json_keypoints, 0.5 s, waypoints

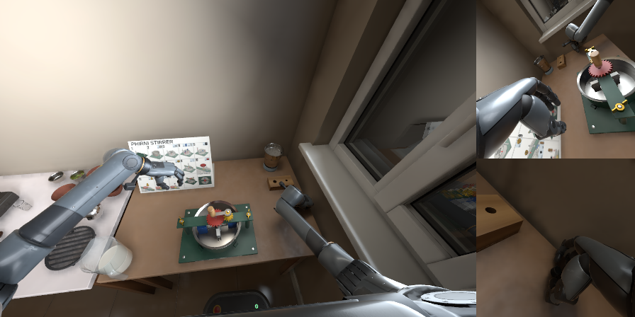R 513 -361 5, 1 1 -100, 21 -98 -1, 19, tips 17 22 108, 26 71 109, 6 44 75, -13 40 67. L 532 238 244, 1 -1 -100, -42 91 -1, 33, tips 17 -22 124, 26 -72 125, 6 -72 125, -13 -40 67. Base. Head -4 46. Camera 131 -6 798, 69 -5 -72, -7 -100 0
{"right": {"points": [512.2, -361.6, 125.1, 508.8, -341.5, 5.2, 517.1, -379.8, 5.0], "thumb": [17.0, 21.8, 107.9], "index": [26.2, 71.0, 109.1], "middle": [5.6, 43.8, 74.7], "ring": [-13.1, 40.4, 67.1]}, "left": {"points": [531.4, 239.4, 364.3, 521.3, 262.3, 243.9, 543.6, 213.9, 244.7], "thumb": [16.6, -22.2, 123.8], "index": [25.8, -72.0, 125.1], "middle": [5.6, -72.0, 125.1], "ring": [-13.1, -40.3, 66.5]}, "base": [0.0, 0.0, 0.000], "head": [-0.072, 0.802]}

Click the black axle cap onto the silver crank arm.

{"right": {"points": [511.4, -362.4, 125.0, 508.6, -345.4, 5.1, 515.6, -377.6, 4.9], "thumb": [17.0, 26.8, 107.9], "index": [25.2, 66.0, 109.1], "middle": [5.6, 43.6, 74.0], "ring": [-13.1, 40.4, 67.2]}, "left": {"points": [531.6, 239.5, 364.3, 521.4, 262.7, 244.0, 543.9, 213.8, 244.7], "thumb": [16.6, -22.3, 123.8], "index": [26.1, -72.3, 125.1], "middle": [5.6, -72.3, 125.1], "ring": [-13.1, -40.3, 66.6]}}
